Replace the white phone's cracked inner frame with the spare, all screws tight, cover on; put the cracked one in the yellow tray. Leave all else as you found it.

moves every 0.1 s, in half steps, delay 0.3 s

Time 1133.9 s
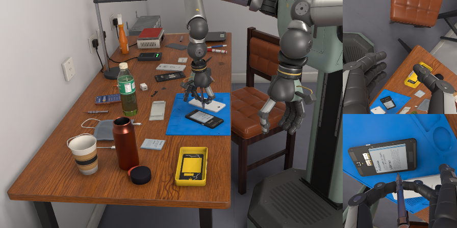C530 R519674581506600504449500586005t500487629i523581644m500510631r477581644e515570645 L563636465484598493411483459053t500536645i523466646m500466646r477466646e641552442

R508502502500612500500
R508502502500612500500
R507502500500612500500e502512513
R505502499501612498500
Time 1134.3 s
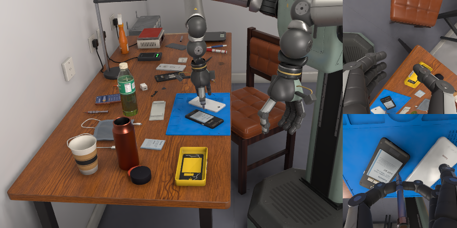C530 R519674581507600497529501596005t500487629i523581644m500510631r477581644e516574651 L563636465484598493411483458053t500536645i523466646m500466646r477466646e641552442

R505502499501604498500
R504502500500566500500
R503502502500524500500
hold
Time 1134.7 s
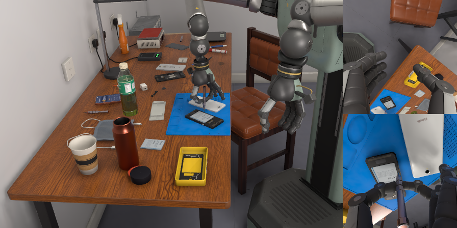C530 R520674580503600493590500544005t500487629i523581644m500510631r477581644e516577654 L563635465484598493411483459053t500536645i523466646m500466646r477466646e641552442

R502502501
hold
R503494499
R502486497
R501486498
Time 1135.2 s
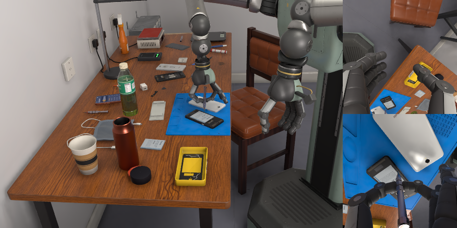C530 R520674580501600492597501526005t500487629i523581644m500510631r477581644e516577655 L563636465484598493411483459053t500536645i523466646m500466646r477466646e641552442

hold
R502498501
hold
hold
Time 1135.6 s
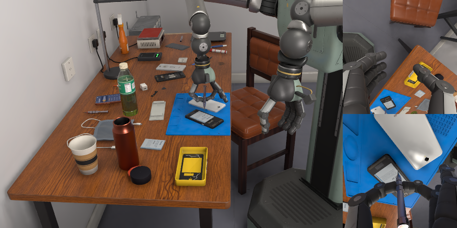C530 R520672580502600492597500526005t500487629i523581644m500510631r477581644e516576654 L563635465484598493411483459053t500536645i523466646m500466646r477466646e641552442

hold
R501498503500492500500
R500498504500454500500e500492496
R499498506500414500500
R498498503500396500500
R498500503500390500500e496488479
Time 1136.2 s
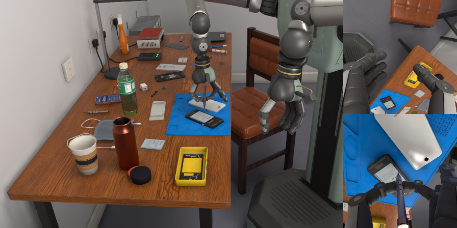C530 R520672580503600493592500539005t500487629i523581644m500510631r477581644e516576654 L563636465484598493411483459053t500536645i523466646m500466646r477466646e641552442

R498500503500390500500
R498498503500388500500e496480475
R498498503500390500500
R497498501498390499500
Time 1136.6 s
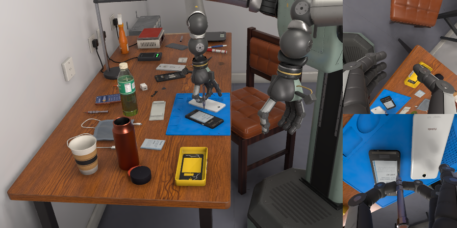C530 R519672581507600497536500593005t500487629i523581644m500510631r477581644e516573651 L563636465484598493411483459053t500536645i523466646m500466646r477466646e641552442

R498498499498390499500e498484468
R498498499499390502500
R498498499499392502500
R498498499500390500500e501478470
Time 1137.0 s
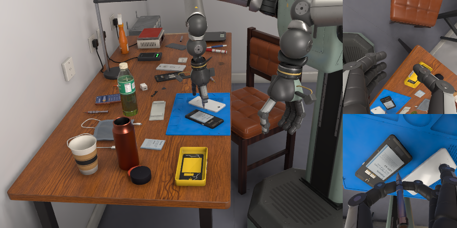C530 R519672581507600503455500589005t500487629i523581644m500510631r477581644e515569645 L563635465484598493411483459053t500536645i523466646m500466646r477466646e641552442

R499498497500390500500
R499498497500396500500
R502500501500436500500
R502498501500476500500
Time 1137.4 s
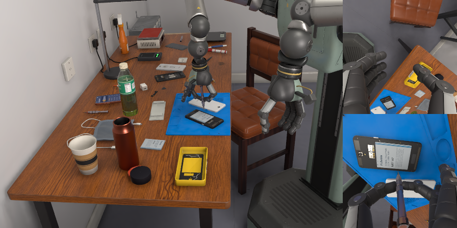C530 R518672580502600507407500538005t500487629i523581644m500510631r477581644e516565639 L563635465484598493411483459053t500536645i523466646m500466646r477466646e641552442

hold
hold
R503508499
R503516499
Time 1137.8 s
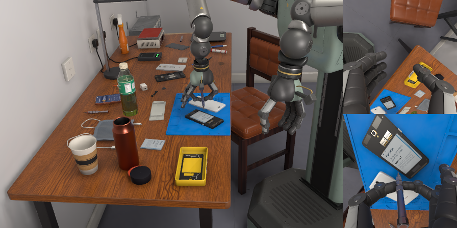C530 R518672580499600508400500499005t500487629i523581644m500510631r477581644e516564638 L563636465484598493411483459053t500536645i523466646m500466646r477466646e641552442

R502512501
R502504501498508499500
R502502504498546499500
R503502507500588500500e498514511
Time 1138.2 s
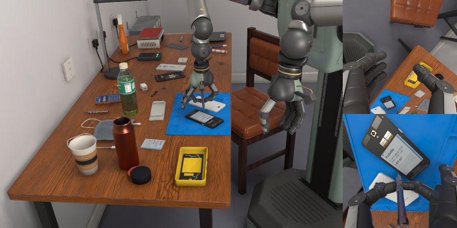C530 R518674580499600508400499499005t500487629i523581644m500510631r477581644e515565637 L563636465484598493411483459053t500536645i523466646m500466646r477466646e641552442

R503502507500608500500
R503502507500612500500
R503502507500612500500
R504502505500612500500e500518523
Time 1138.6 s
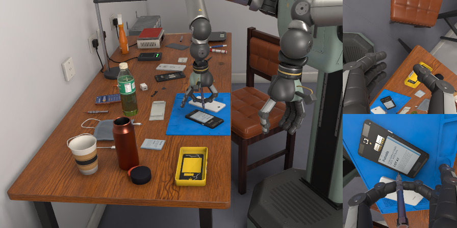C530 R518674580503600507409500541005t500487629i523581644m500510631r477581644e515567641 L563636465484598493411483459053t500536645i523466646m500466646r477466646e641552442

R506502506500612500500
R507502504500612500500
R507502504501612498500
R507502504501612498500e503516523
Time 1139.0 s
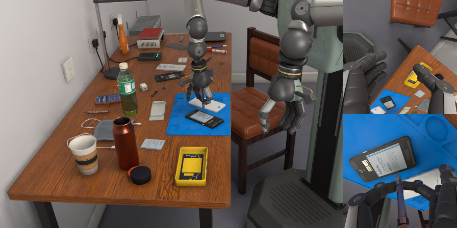C530 R519674581507600501478500598005t500487629i523581644m500510631r477581644e515571647 L563635465484598493411483459053t500536645i523466646m500466646r477466646e641552442

R506502501500612500500e503514518
R507502500500612500500
R507502500500610500500
R504502500501604498500e501508503
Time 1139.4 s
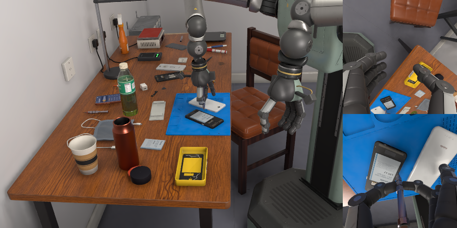C530 R520674581506600495558501582005t500487629i523581644m500510631r477581644e516575652 L563635465484598493411483459053t500536645i523466646m500466646r477466646e641552442

R504502500501566498500
hold
hold
R502502504500502500500
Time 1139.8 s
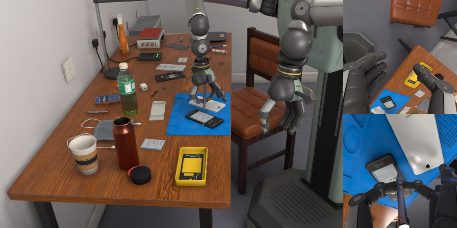C530 R520674580502600492596500527005t500487629i523581644m500510631r477581644e516577654 L563636465484598493411483459053t500536645i523466646m500466646r477466646e641552442

hold
hold
R501494498
R501486498
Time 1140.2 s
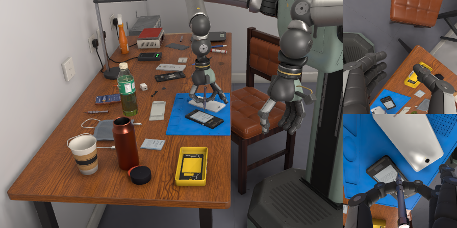C530 R520674580501600492597501525005t500487629i523581644m500510631r477581644e516577654 L563636465484598493411483459053t500536645i523466646m500466646r477466646e641552442

R501486498
hold
hold
hold
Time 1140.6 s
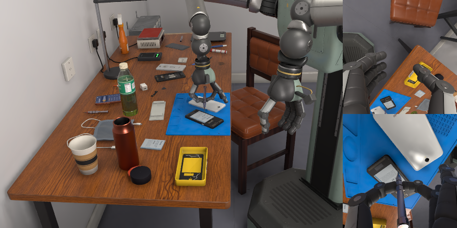C530 R520673580501600492597501525005t500487629i523581644m500510631r477581644e516576654 L563636465484598493411483459053t500536645i523466646m500466646r477466646e641552442

R513494466503534507500
R526488432507568516500
R534490415507582520500
R531494416504584521500e495476344
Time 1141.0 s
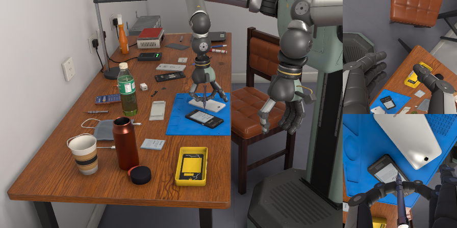C530 R521672577499600493599502515005t500487629i523581644m500510631r477581644e515575650 L563635465484598493411483459053t500536645i523466646m500466646r477466646e641552442

R530498422500586523500e515452337
R528500426497588528500e542432327
R526502432494588529500e565436332
R525504434491590532500e585444337
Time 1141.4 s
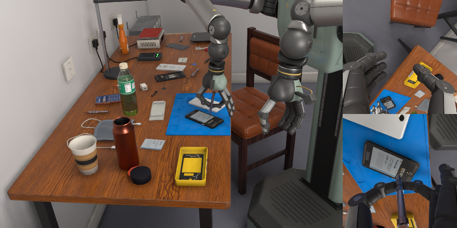C530 R527671559482598503588517455005t500487629i523581644m500510631r477581644e514569617 L563636464484598493411483458053t500536645i523466646m500466646r477466646e641552442

R522506439487590534500e595464352
R521510445483590536500e583500375
R519514456480588537500e570528397
R516520465477584540500e573534408
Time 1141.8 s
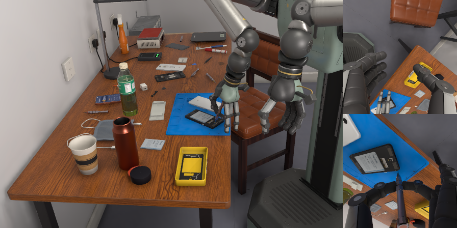C530 R532672543463591517527528408005t500487629i523581644m500510631r477581644e531557582 L563636464484598493411483458053t500536645i523466646m500466646r477466646e641552442

R512518477480566534500e559532432
R506508490489534519500
R502500501495510504500
R500498504
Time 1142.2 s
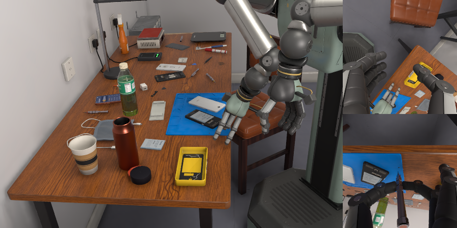C530 R535676536453584527472515405005t500487629i523581644m500510631r477581644e545563562 L563636464484598493411483459053t500536645i523466646m500466646r477466646e641552442

hold
hold
R503500502
R505500503
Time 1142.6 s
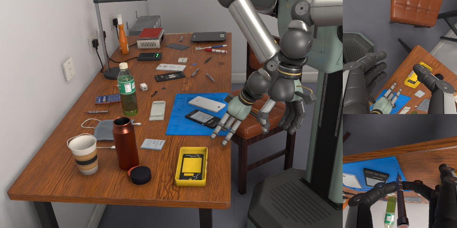C530 R535676536453584528467513406005t500487629i523581644m500510631r477581644e546564562 L563636465484598493411483459053t500536645i523466646m500466646r477466646e641552442

R507502504
R507502504
R502502504
R501502503
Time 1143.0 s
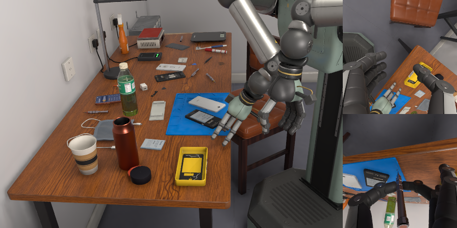C530 R536677536453584528468513406005t500487629i523581644m500510631r477581644e546564561 L563636464484598493411483458053t500536645i523466646m500466646r477466646e641552442

hold
hold
hold
R501500503
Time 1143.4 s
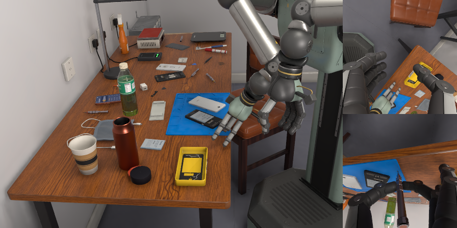C530 R536677536453584528468513406005t500487629i523581644m500510631r477581644e546565561 L563636464484598493411483459053t500536645i523466646m500466646r477466646e641552442

R501502503
hold
R498500503
hold
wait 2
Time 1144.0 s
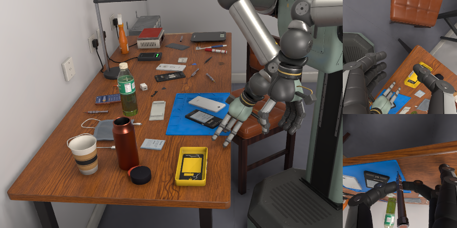C530 R536678536453584528468513406005t500487629i523581644m500510631r477581644e546565561 L563636464484598493411483459053t500536645i523466646m500466646r477466646e641552442

R503498502
hold
R505498503
R505498503
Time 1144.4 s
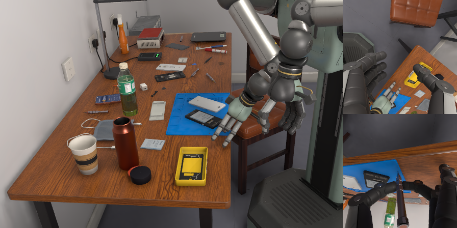C530 R535678536453584528468513406005t500487629i523581644m500510631r477581644e546565561 L563636464484598493411483459053t500536645i523466646m500466646r477466646e641552442

hold
R503498502
R506498501
hold
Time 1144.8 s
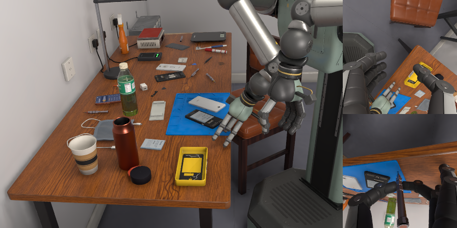C530 R536678537453584528468513406005t500487629i523581644m500510631r477581644e546565561 L563636464484598493411483458053t500536645i523466646m500466646r477466646e641552442

R505500503
R503500502
hold
R502498501
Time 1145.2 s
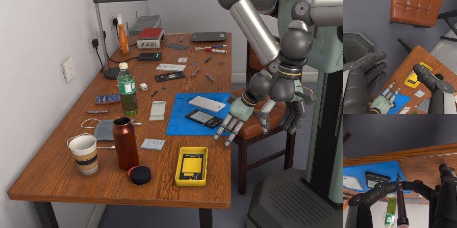C530 R537677536453584528468513406005t500487629i523581644m500510631r477581644e546565561 L563636464484598493411483458053t500536645i523466646m500466646r477466646e641552442

hold
hold
hold
hold
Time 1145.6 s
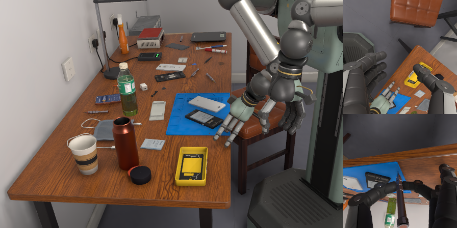C530 R537678536453584528468513406005t500487629i523581644m500510631r477581644e546565561 L563636464484598493411483459053t500536645i523466646m500466646r477466646e641552442

R501498503
R501496503
R501494503
R501494503
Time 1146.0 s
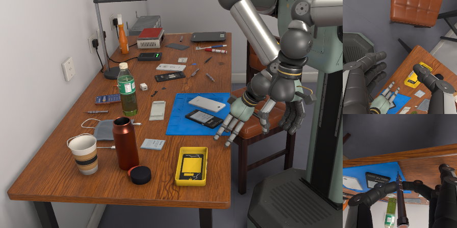C530 R537678536453584528468513406005t500487629i523581644m500510631r477581644e546565561 L563636464484598493411483459053t500536645i523466646m500466646r477466646e641552442

R500492504
R498488503499500497500
R490482508489500479500
R482478515476502462500e412458606
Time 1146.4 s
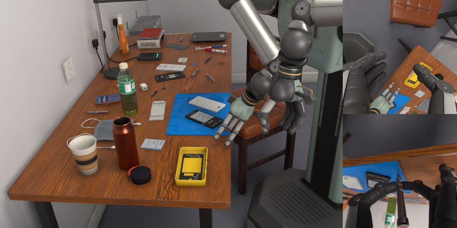C530 R537677536453584528468513406005t500487629i523581644m500510631r477581644e546565561 L563636464484598493411483459053t500536645i523466646m500466646r477466646e641552442

R474478520467502450500e397458646
R474482520464500444500e399482666
R482486515473500459500
R493492508488500481500
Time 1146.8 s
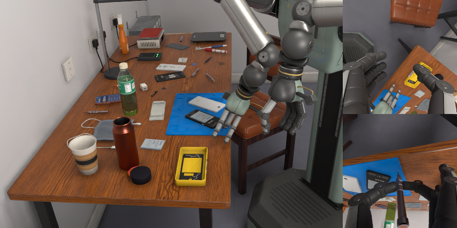C530 R535673538469594517469508405005t500487629i523581644m500510631r477581644e531557581 L563636464484598493411483458053t500536645i523466646m500466646r477466646e641552442

hold
hold
hold
hold
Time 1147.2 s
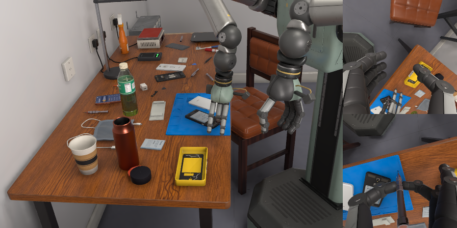C530 R532671540493600502471500404005t500487629i523581644m500510631r477581644e522557598 L563635465484598493411483459053t500536645i523466646m500466646r477466646e641552442

hold
hold
hold
hold
